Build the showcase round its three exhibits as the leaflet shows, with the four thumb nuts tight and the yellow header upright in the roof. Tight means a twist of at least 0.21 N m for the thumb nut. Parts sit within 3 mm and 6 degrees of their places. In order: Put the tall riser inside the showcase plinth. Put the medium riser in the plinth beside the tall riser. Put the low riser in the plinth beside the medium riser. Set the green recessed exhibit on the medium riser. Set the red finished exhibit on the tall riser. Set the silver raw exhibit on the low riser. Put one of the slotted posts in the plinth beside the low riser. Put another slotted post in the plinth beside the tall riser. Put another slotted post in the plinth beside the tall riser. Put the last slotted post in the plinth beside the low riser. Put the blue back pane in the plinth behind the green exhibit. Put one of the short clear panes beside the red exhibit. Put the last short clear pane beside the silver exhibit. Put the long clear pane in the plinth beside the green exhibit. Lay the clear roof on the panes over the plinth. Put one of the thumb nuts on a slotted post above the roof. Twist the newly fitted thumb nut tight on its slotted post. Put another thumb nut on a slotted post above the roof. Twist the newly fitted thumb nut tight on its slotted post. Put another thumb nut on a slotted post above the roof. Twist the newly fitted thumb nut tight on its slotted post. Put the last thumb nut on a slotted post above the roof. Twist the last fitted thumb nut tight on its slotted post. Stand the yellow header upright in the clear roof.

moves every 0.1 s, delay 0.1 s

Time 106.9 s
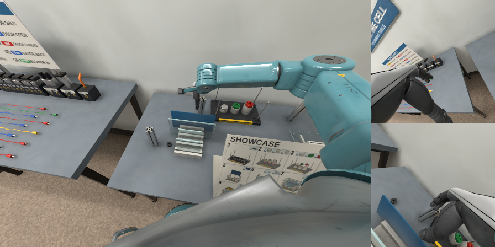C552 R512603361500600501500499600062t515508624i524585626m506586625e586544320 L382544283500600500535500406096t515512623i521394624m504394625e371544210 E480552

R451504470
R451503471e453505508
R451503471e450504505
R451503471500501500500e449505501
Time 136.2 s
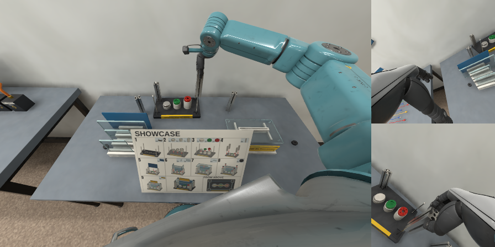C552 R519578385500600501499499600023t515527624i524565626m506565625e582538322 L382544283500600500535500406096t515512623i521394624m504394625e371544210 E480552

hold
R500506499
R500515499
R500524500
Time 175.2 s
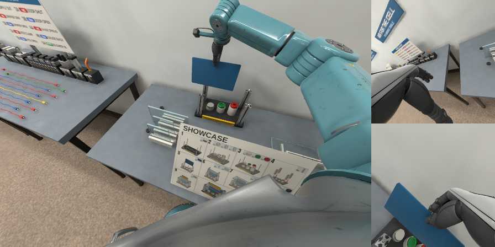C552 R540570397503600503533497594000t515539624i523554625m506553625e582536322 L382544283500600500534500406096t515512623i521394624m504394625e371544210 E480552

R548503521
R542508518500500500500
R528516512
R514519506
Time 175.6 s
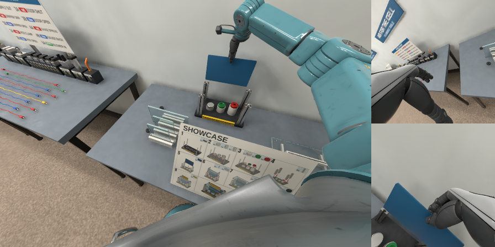C552 R560571406503600501532498595000t515539624i524554625m507554625e588536320 L382543283500600500534500406096t515512623i521394624m504394625e371544210 E480552

R504514502
hold
hold
hold
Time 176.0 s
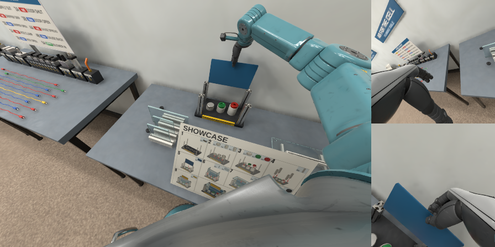C552 R564577408503600502532498595000t515539624i524554625m507554626e589539319 L382543283500600500535500406096t515512623i521394624m504394625e371544210 E480552

hold
R501501498502499500500
R501502497503498501500
R501502497502498501500
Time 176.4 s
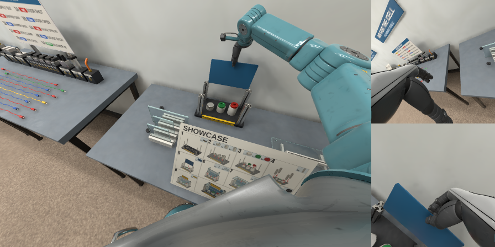C552 R564577408503600503532496595000t515539624i524554625m507554626e590539319 L382543283500600500535500406096t515512623i521394624m504394625e371544210 E480552

hold
hold
R500499500
hold
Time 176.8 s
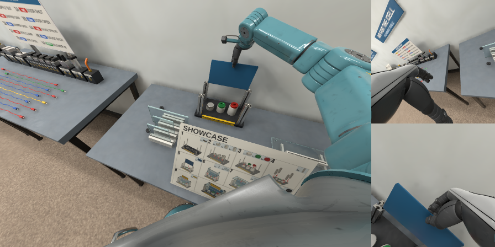C552 R564578407502600504530495595000t515539624i524554625m507554626e592540318 L382543283500600500535500406096t515512623i521394624m504394625e371544210 E480552

hold
R500499500501500500500
R500500500502500500500
hold
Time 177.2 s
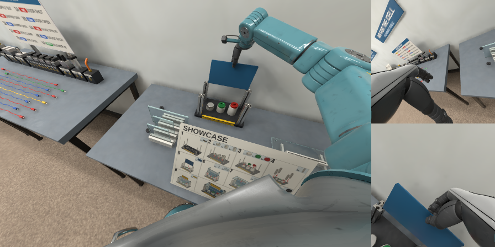C552 R564578407502600505530495595000t515539624i524554625m507554626e592540318 L382543283500600500535500406096t515512623i521394624m504394625e371544210 E480552

R501501499
R500502499
R500502500
R500503500
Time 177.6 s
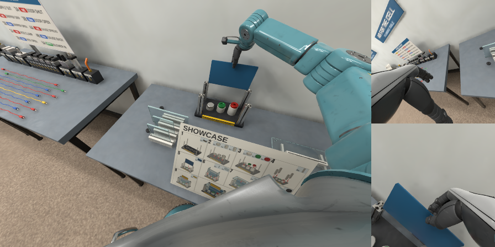C552 R564578407502600506530493595000t515539624i524554625m507554626e593540317 L382543283500600500535500406096t515512623i521394624m504394625e371544210 E480552

R500503500
hold
R500500500
hold
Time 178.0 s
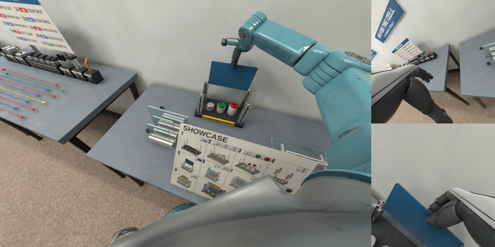C552 R564580407502600506530493595000t515539624i524554625m507554626e593541317 L382543283500600500535500406096t515512623i521394624m504394625e371544210 E480552

hold
hold
R500507500
R500516500
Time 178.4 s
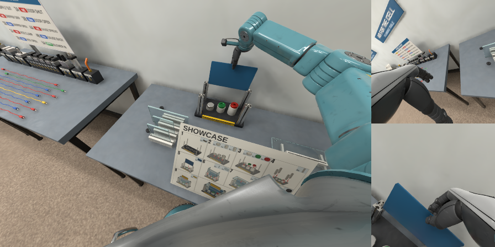C552 R564580407502600506530493595000t515539624i524554625m507554626e593541317 L382543283500600500535500406096t515512623i521394624m504394625e371544210 E480552

R500526500
R500532499
R500536499e500511499
R500537500e498511499
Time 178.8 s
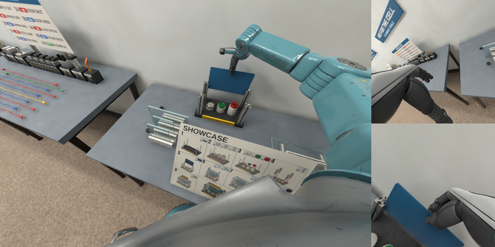C552 R564590407502600506530494595000t515539624i524554625m507554626e593545317 L382543283500600500535500406096t515512623i521394624m504394625e371544210 E480552

R500536500e497512499
R499534500
R500528500
R500521500
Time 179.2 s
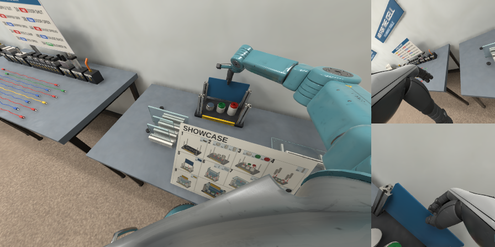C552 R564605407502600506530494595000t515539624i524554625m507554626e592550317 L382544283500600500535500406096t515512623i521394624m504394625e371544210 E480552

R500514500
R500509500
R500507500
R500505500
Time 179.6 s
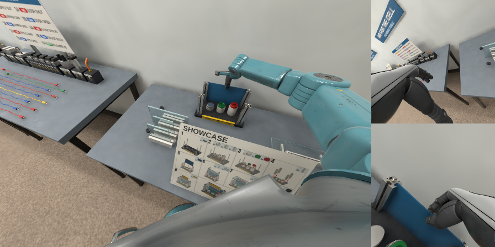C552 R564613407502600506530494595000t515539624i524554625m507554626e590554317 L382544283500600500535500406096t515512623i521394624m504394625e371544210 E480552

R500503500
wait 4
Rt501509497i499496498m499496498
Rt500499500i500499500m500499500
Ri500501500m500501500
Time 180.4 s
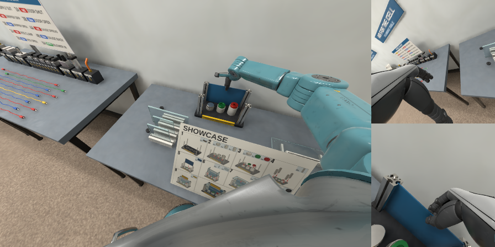C552 R564614407502600506530493595000t515539624i524554625m507554626e590554317 L382544283500600500535500406096t515512623i521394624m504394625e371544210 E480552

Rt500499500i500502500m500502500
Rt500499500i500503500m500503500
Rt500498500i500503500m500503500
Rt500492500i500508500m500508500
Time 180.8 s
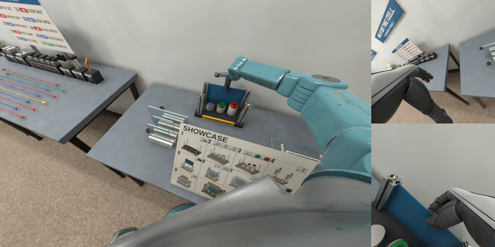C552 R564614407502600506530493595004t515537625i524556625m507556626e590554317 L382544283500600500535500406096t515512623i521394624m504394625e371544210 E480552

Rt500491500i500508500m500509500
hold
Ri500503500
hold
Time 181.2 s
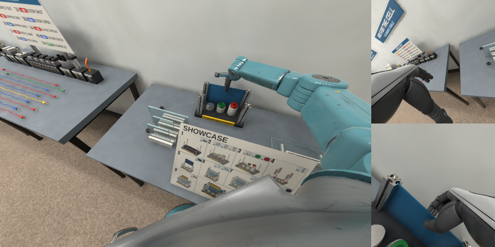C552 R564614407502600506530493595021t515529625i524564625m507565626e590554317 L382544283500600500535500406096t515512623i521394624m504394625e371544210 E480552

hold
hold
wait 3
R500494500
R500483500
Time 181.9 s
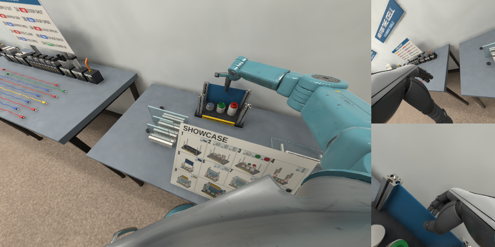C552 R564614407502600506530494595023t515528625i524565625m507566626e590554317 L382544283500600500535500406096t515512623i521394624m504394625e371544210 E480552

R495473496
R486469490
R474476482
R463488476e500494501
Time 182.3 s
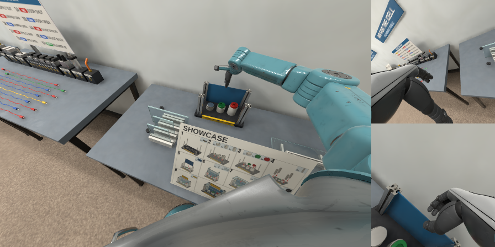C552 R560603404502600507530493595023t515527625i524566625m507566626e592550317 L382544283500600500535500406096t515512623i521394624m504394625e371544210 E480552

R457497471500501500500
R455500470
R455501470
R455501470
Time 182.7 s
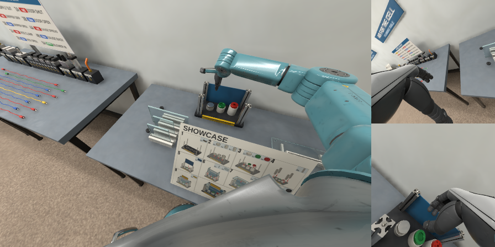C552 R542601392502600507531493595023t515527625i524566625m507566626e591550317 L382544283500600500535500406096t515512623i521394624m504394625e371544210 E480552

R455501470499501500500e479502508
R455501470
R455500470
R455501469
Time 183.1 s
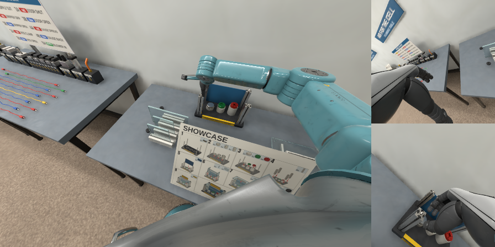C552 R524602379502600507532493595023t515527625i524566625m507566626e582551321 L382544283500600500535500406096t515512623i521394624m504394625e371544210 E480552

R455501470
R455501470e465503506
R455501469499501500500e463502505
R456500470e461504502
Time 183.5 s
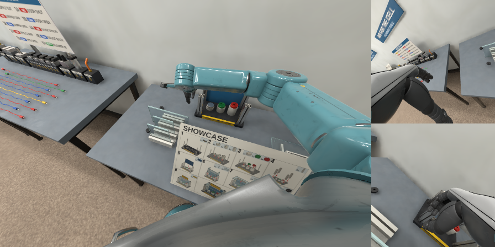C552 R505602366502600506532493595023t515527625i524566625m507566626e569554323 L382544283500600500535500406096t515512623i521394624m504394625e371544210 E480552

R456500470e459505500
R455500470e458504497
R457501471e458504495
R460501473500501500500e460502493
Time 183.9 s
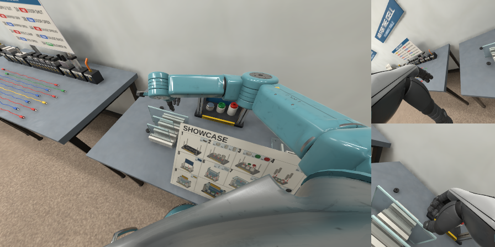C552 R486602354502600506533494594023t515527625i524566625m507566626e552556323 L382544283500600500535500406096t515512623i521394624m504394625e371544210 E480552

R469505478e468497495
R480511487e480497496
R490512494e490500497
R496507497
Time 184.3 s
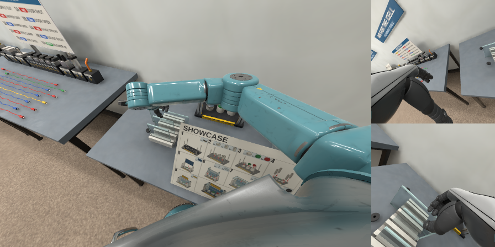C552 R475606346503600506534494594023t515527625i524566625m507566626e538556320 L382544283500600500535500406096t515512623i521394624m504394625e371544210 E480552

hold
hold
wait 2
R499507502
R497515503
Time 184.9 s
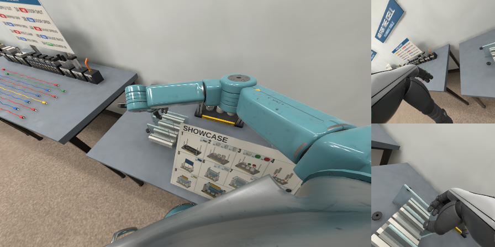C552 R474606345502600506534494594023t515527625i524566625m507566626e538556320 L382544283500600500535500406096t515512623i521394624m504394625e371544210 E480552

R497520503
R499520502500501500500
R500518501
R500513500
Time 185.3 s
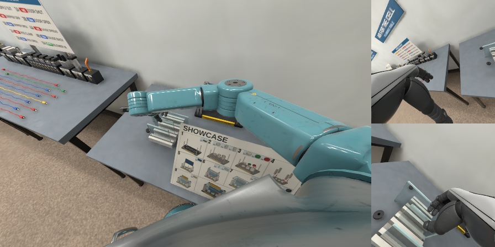C552 R473613347503600506534494594023t515527625i524566625m507566626e536560319 L382544283500600500535500406096t515512623i521394624m504394625e371544210 E480552

R500508499
hold
hold
hold
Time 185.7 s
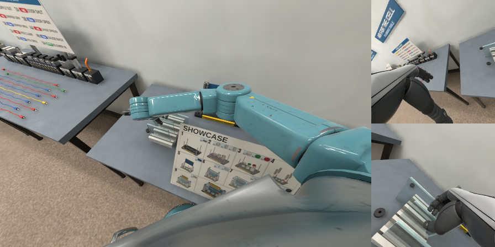C552 R473617346502600506534494594023t515527625i524566625m507566626e536562318 L382544283500600500535500406096t515512623i521394624m504394625e371544210 E480552

hold
Rt500507500i500495500m500494500
hold
Rt500507500i500495500m500494500
Rt500506500i500494500m499493500
Rt500506500i500495500m500494500
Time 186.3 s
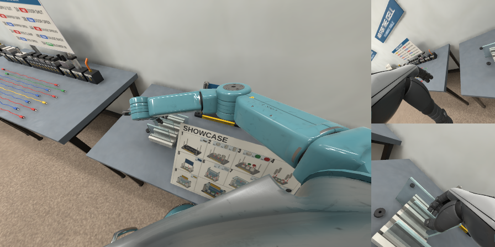C552 R473617346502600506534494594012t515534625i524561626m507560626e536562318 L382544283500600500535500406096t515512623i521394624m504394625e371544210 E480552

Rt500506500i500494500m500493500
Rt500506500i500494500m500494499
Rt500503499m500497499
Rt501510496i499497498m499495497
